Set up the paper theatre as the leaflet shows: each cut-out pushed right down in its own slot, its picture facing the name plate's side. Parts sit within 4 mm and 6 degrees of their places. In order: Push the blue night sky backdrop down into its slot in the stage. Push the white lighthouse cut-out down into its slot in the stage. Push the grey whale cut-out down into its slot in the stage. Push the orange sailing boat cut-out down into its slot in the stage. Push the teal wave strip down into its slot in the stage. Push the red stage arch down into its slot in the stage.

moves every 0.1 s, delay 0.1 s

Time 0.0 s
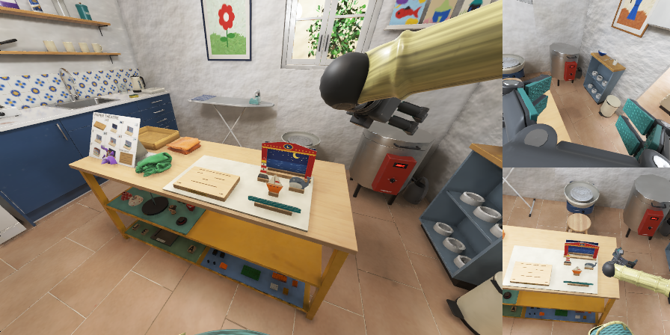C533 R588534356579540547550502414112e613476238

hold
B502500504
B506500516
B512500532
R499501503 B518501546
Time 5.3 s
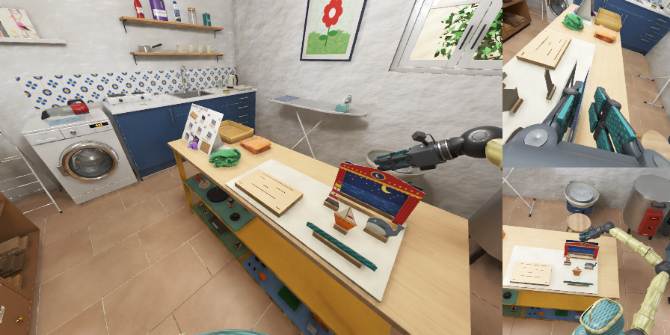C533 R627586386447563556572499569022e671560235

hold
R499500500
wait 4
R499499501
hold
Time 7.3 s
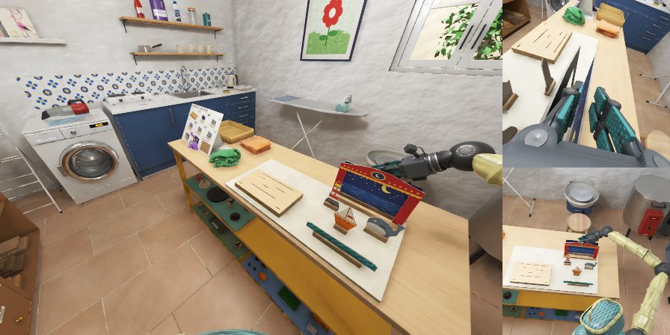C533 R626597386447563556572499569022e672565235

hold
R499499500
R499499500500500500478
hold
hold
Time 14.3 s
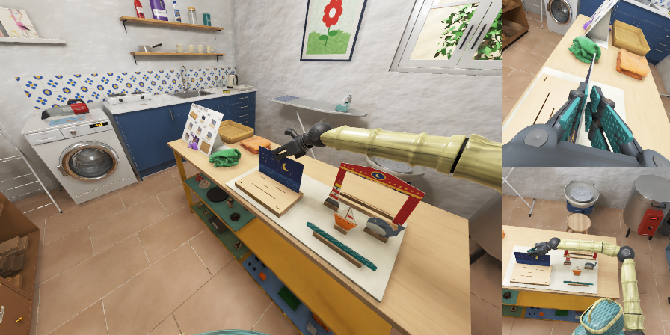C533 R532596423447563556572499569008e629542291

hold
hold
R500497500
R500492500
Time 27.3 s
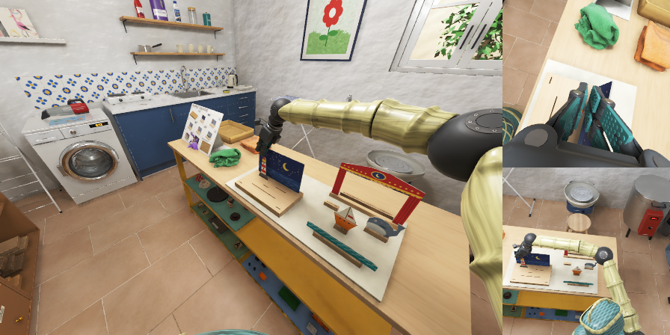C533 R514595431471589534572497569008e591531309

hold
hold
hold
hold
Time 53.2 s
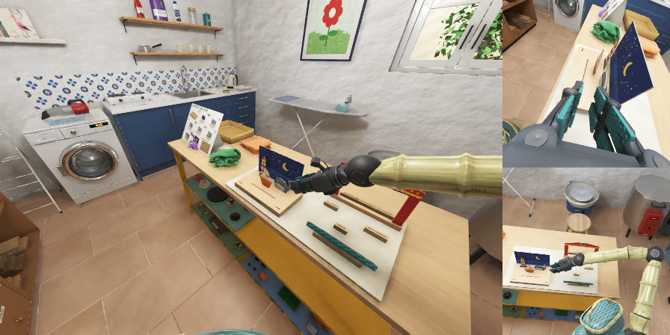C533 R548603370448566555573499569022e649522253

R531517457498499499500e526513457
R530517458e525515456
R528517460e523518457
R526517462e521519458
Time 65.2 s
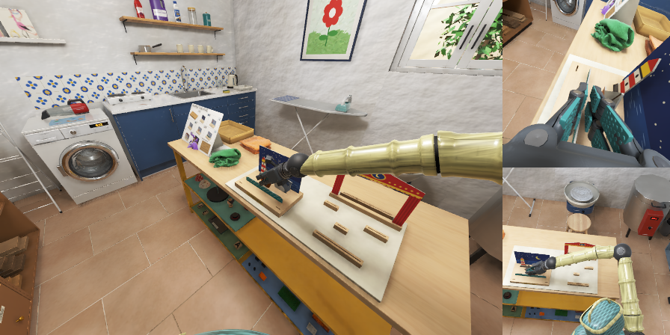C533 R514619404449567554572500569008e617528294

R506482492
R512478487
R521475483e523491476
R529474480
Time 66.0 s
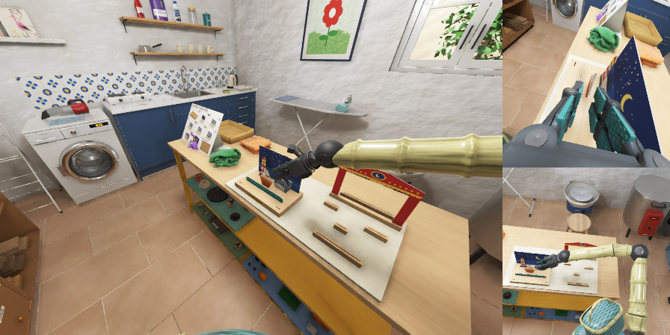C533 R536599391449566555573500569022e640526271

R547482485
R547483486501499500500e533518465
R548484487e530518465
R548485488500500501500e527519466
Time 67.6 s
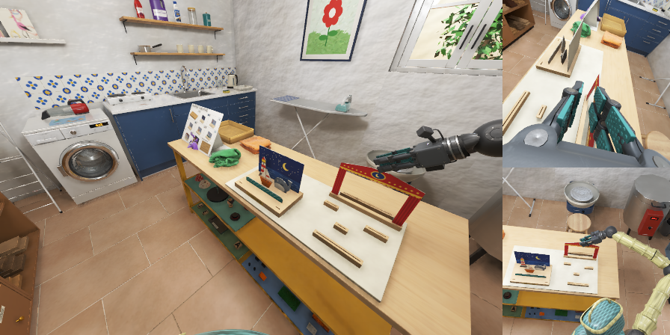C533 R615577371447563556573500569022e672552223

R519503505
R512503505
R506502504
R503501503
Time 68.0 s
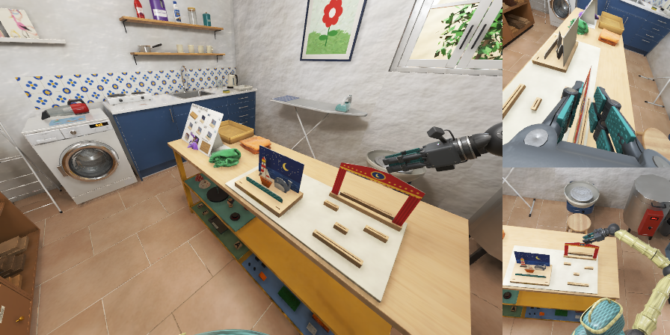C533 R623578373447564556572500569022e673554223

hold
hold
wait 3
R500503501
R500508501
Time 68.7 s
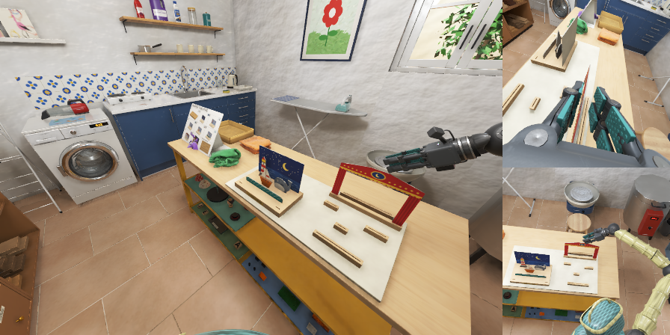C533 R624578373447564556573500569022e673555223

R499513500
R499516500
R500518500
R500520500
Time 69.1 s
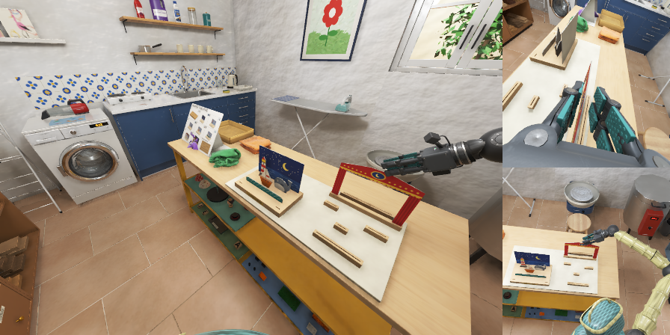C533 R624583374447564556573500569022e674557223

R500518500
R499514500
R499510500
R499507500
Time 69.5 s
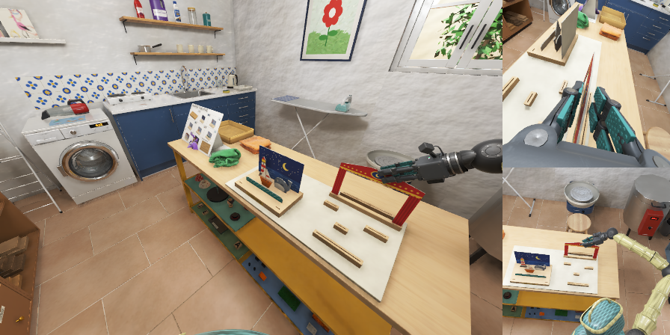C533 R624591373447563556573500569022e674561223

hold
hold
hold
hold
R500500500500500500478
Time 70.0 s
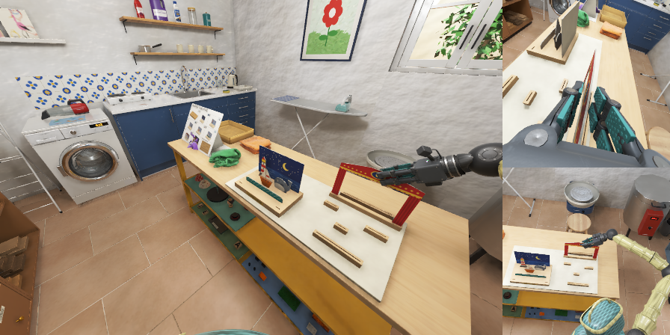C533 R624593373447564556573500569022e674561223

hold
hold
hold
hold
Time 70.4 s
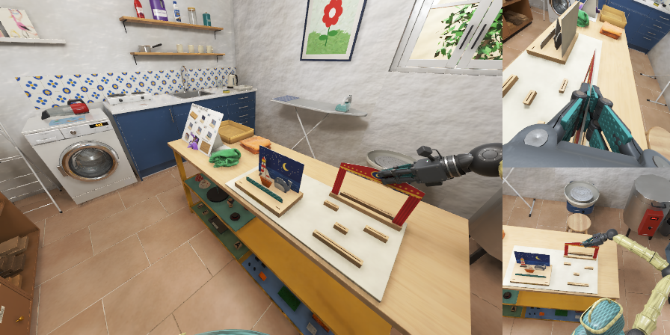C533 R624593373447563556573500569002e674561223

hold
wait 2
R499494500
R499489500
R498486500
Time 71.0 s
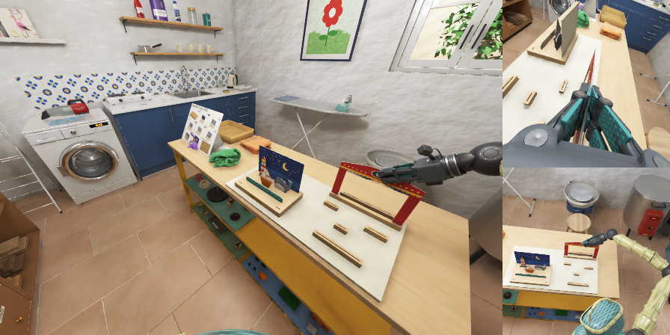C533 R624591373447563556573500569002e674561223

R496487499
R490489496
R482490493
R473490490
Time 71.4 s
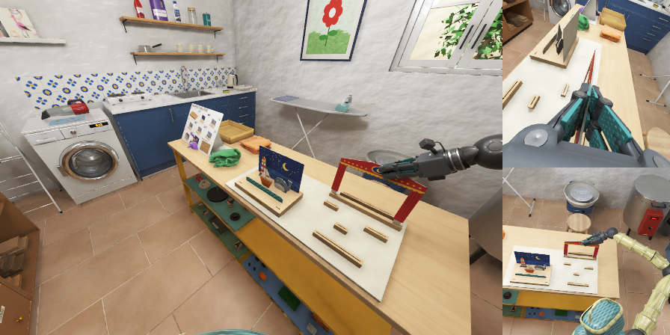C533 R621586372447564556573500569002e674558222

R465490487e498485495
R457490485500499500500e497482496
R452489485
R449490486
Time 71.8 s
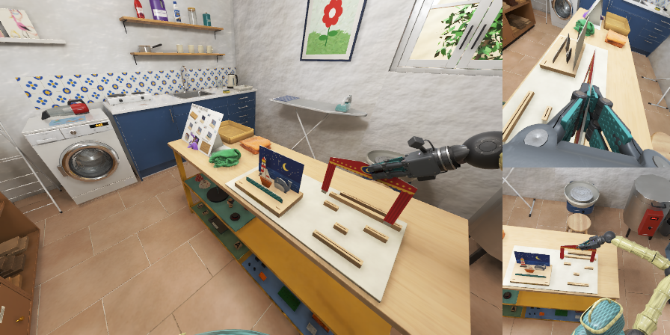C533 R605582366447564556572499569002e673552220

R449490487
R448491489
R448491492
R447491497
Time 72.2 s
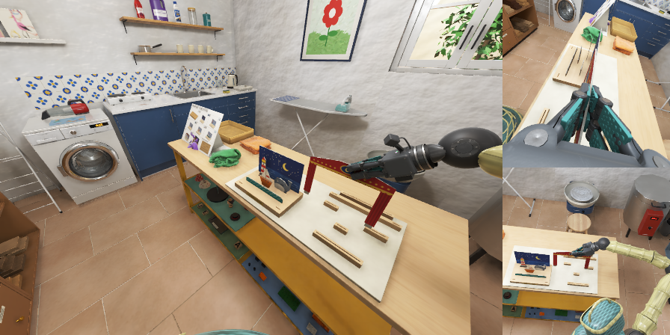C533 R583578361447564556572499569002e670543222

R447492502
R447493509
R449494515
R452496522
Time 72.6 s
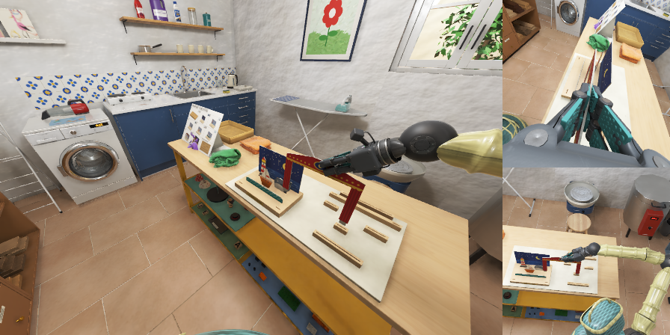C533 R560575363447564556572500569002e663531233

R455498527
R457500532
R460502535e466482542
R461505536e464485542
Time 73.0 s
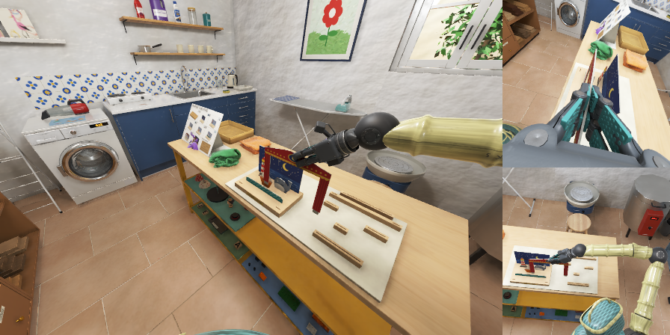C533 R538575377446564555572500570002e647520256

R461508534e465490541
R461512530e466492538
R463514524e467492532
R468515515e471491524
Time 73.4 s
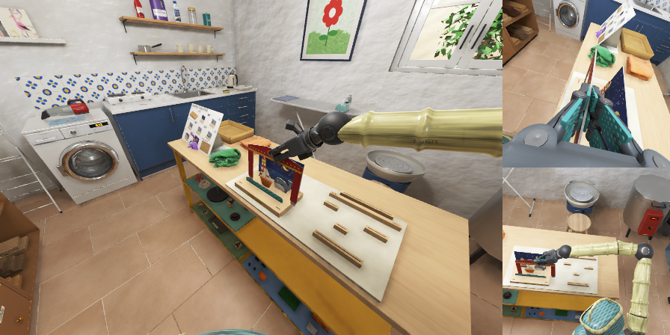C533 R522580390446564555572500570002e632517273

R475514509e476491517
R484512504e483492511
R490510501e489495507
R495507499e493497503
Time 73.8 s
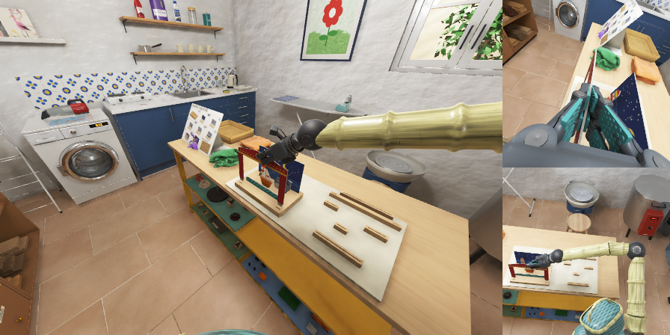C533 R514585393447564556572500569002e625514278

R497505499e496498501
Re498499501
Re500500500
Re500500500
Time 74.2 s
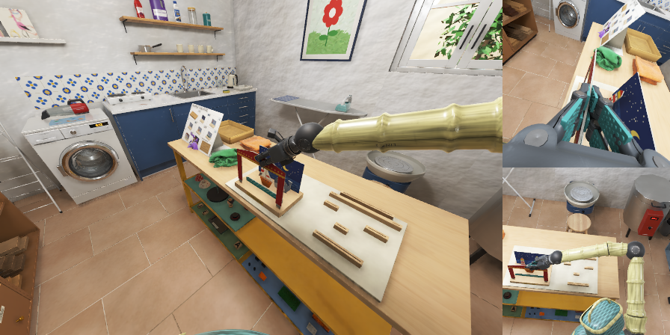C533 R513587393447564556572500569002e623513279

Re500500500
Re500500500
Re500500500
Re500500500
Re500500500
Re500500500
Re500500500
Re500500500
Re500500500
hold
R500501500
R499502500
R499504500
R500505500
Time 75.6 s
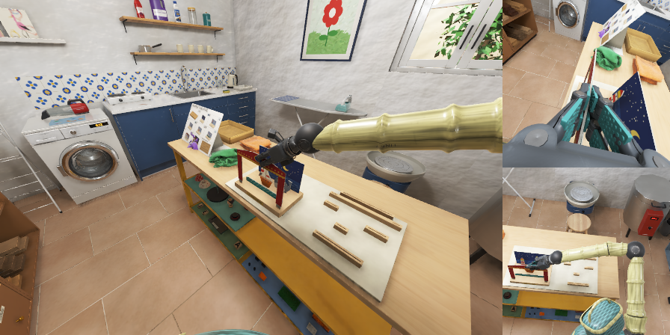C533 R513587393446564556572500569002e623513279

R500505500
R500505499
hold
hold
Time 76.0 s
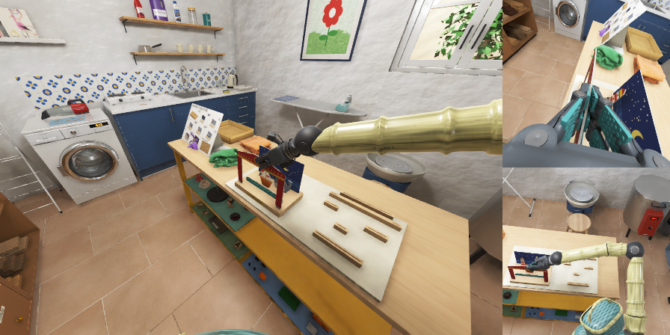C533 R513589393447564556572500569002e623513279

hold
hold
R499503501
R500506500
R500506500
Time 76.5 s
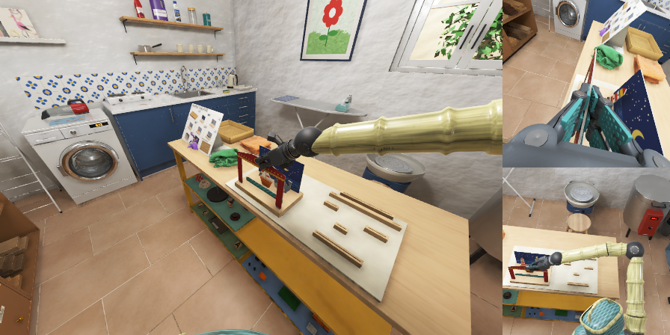C533 R513590393447564556572500569002e622513280

R500505500
hold
hold
R500502500500500500514
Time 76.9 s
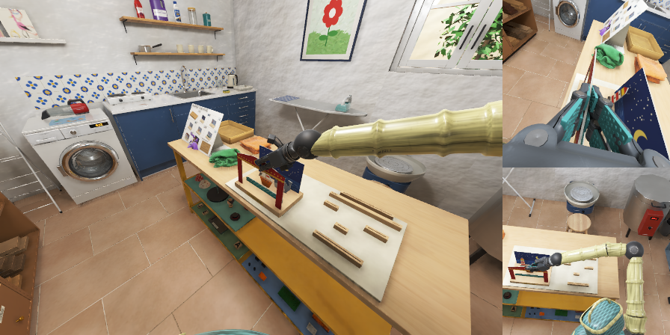C533 R513592393446564556572500569002e622513280

R500501500500500500503
hold
hold
hold
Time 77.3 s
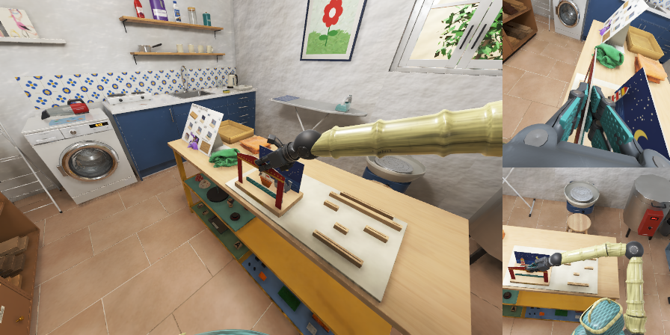C533 R513592393446564556572500569008e622513280

hold
hold
hold
hold
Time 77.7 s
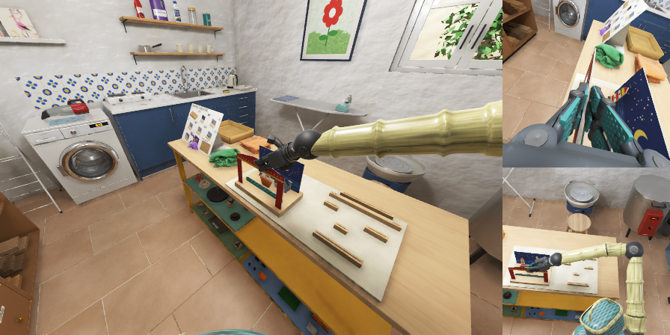C533 R513592393446563556572500569008e622513280

R499497500
R499493500
R500489500
R500486500
R500482500
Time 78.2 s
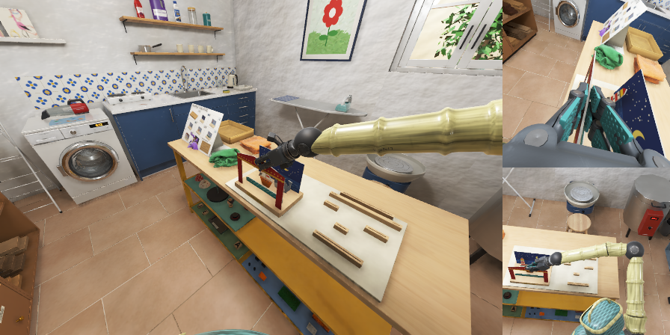C533 R513589393447564556572500569008e623513279

R500481499
R499482499
R499485500
R500489501
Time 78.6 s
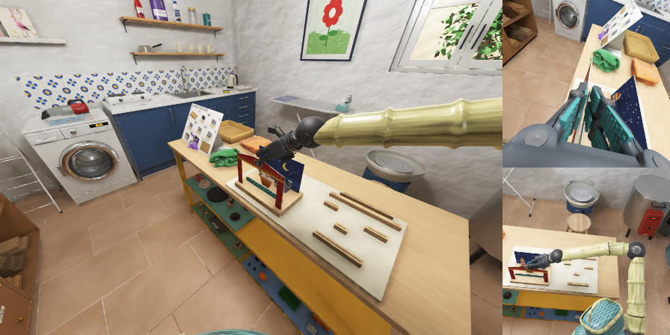C533 R513581392447564556572500569008e624513278

R500493500
R500497500
hold
hold
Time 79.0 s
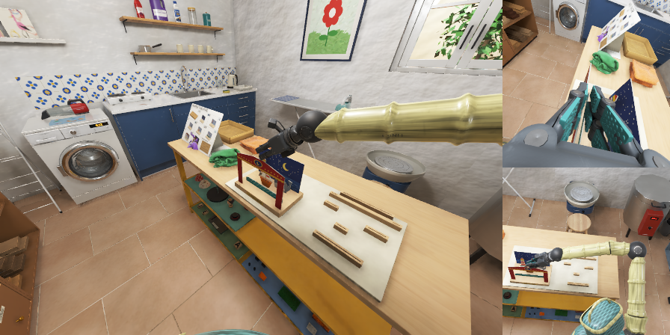C533 R513578393447564556572500569008e625513277

hold
R499495499500502500540
R498490497499504499540
R494484492498507499540e476462486
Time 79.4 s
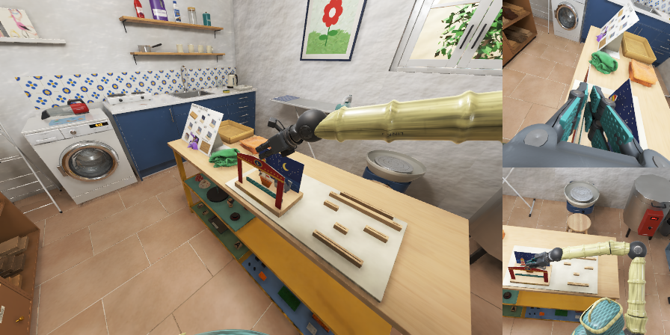C533 R512577392448564557573500568011e624511276

R491482488498510499540e464449480
R490482485497513498540e457446476
R490484483497515497540e455451476
R489486482497516497540e451452475
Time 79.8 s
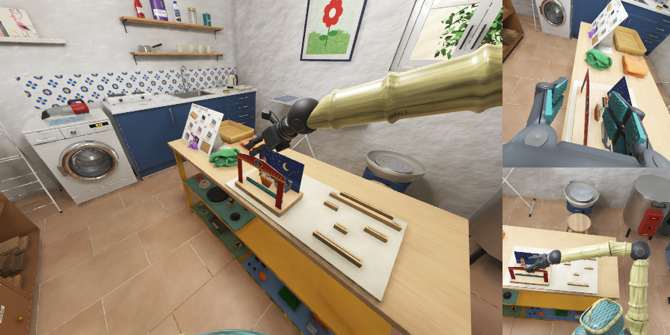C533 R509570387458567562583501555083e611492269

R489488481497516498500
R488489482497514498500
R489492483498511498500
R493495488498508499500
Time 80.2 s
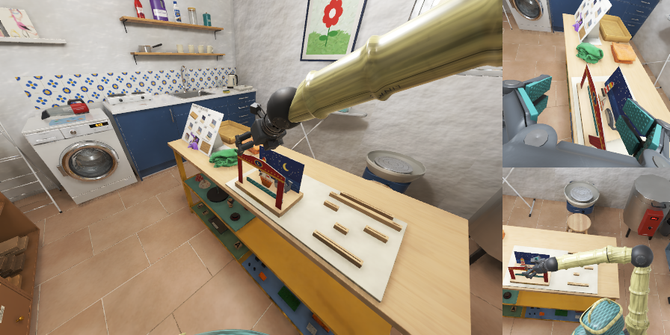C533 R505565379475570566593500536111e590474258

R495497491
R497498494499502500500
R498499497
R498499498
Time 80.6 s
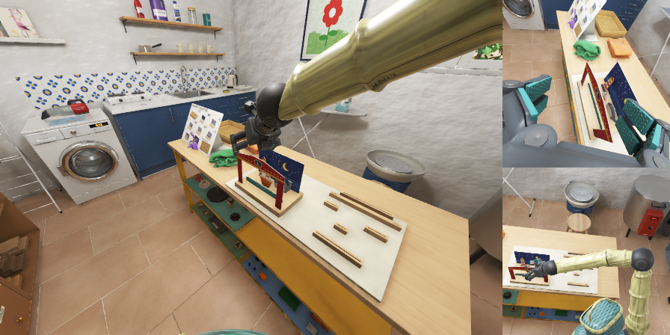C533 R503564376479572567596500530111e582469253

hold
hold
hold
hold
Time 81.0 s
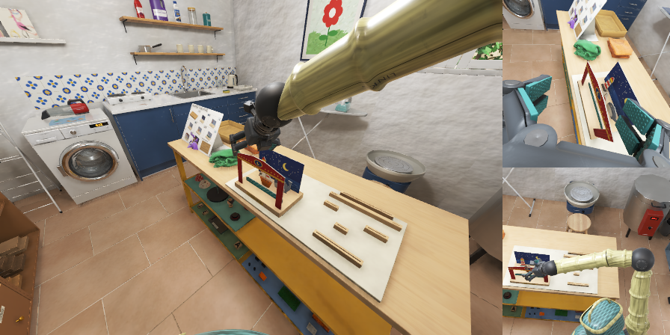C533 R502564375479572566595500530111e581469253

hold
hold
hold
hold
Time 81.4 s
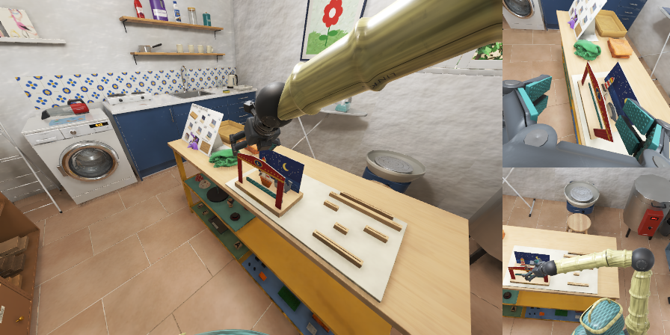C533 R502564375479572566595500530111e581469253

hold
hold
hold
hold
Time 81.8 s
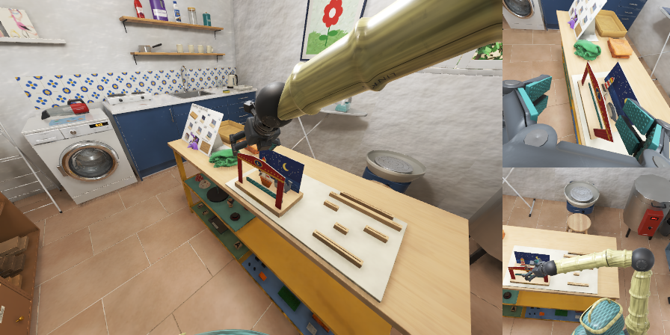C533 R502564375479572566595500530111e582469253

done
